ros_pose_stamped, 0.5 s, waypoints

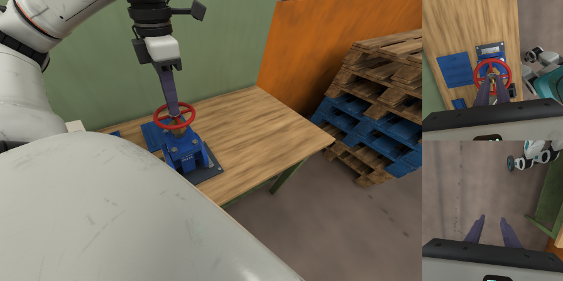R 382 -588 1128, 0 0 -100, 40 92 0, 45. L 309 338 1095, -1 0 -100, -39 -92 0, 16. Base. Head 40 49. Camera 130 50 1325, 50 43 -75, 64 -76 0
right_pose: {position: {x: 0.3817, y: -0.5878, z: 1.1277}, orientation: {x: 0.205, y: 0.979, z: 0.000, w: 0.002}}
right_gripper: {position: 0.0454}
left_pose: {position: {x: 0.3088, y: 0.3377, z: 1.0951}, orientation: {x: -0.980, y: 0.201, z: 0.004, w: 0.001}}
left_gripper: {position: 0.0162}
base: {forward: 0.0000, left: 0.0000, turn_left: 0.000}
head: {pan: 0.700, tilt: 0.850}

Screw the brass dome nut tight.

left_pose: {position: {x: 0.3087, y: 0.3376, z: 1.0954}, orientation: {x: -0.976, y: 0.220, z: 0.003, w: 0.001}}
left_gripper: {position: 0.0312}
